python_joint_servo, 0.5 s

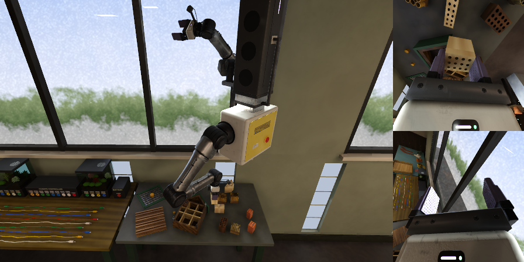R joints 142 -8 -60 60 56 -75 17, 400 175 1212, 90 44 -1, 36 -72 59, 94. L joints 12 42 -90 130 12 -87 -39, 110 138 200, 0 0 -100, -78 62 0, 50. Torso joints 702. Base. Camera -566 891 1189, 67 -59 -44, -66 -75 0
right.servo_j([2.483, -0.136, -1.054, 1.048, 0.986, -1.302, 0.296])
right.gripper.move(0.094)
left.servo_j([0.203, 0.736, -1.569, 2.262, 0.204, -1.525, -0.680])
left.gripper.move(0.050)
torso.move(0.702)
base.move(0.000, 0.000, 0.000)

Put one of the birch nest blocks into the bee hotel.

right.servo_j([2.483, -0.136, -1.054, 1.048, 0.987, -1.303, 0.295])
left.servo_j([0.383, 0.869, -1.617, 2.158, 0.364, -1.291, -1.096])
left.gripper.move(0.040)
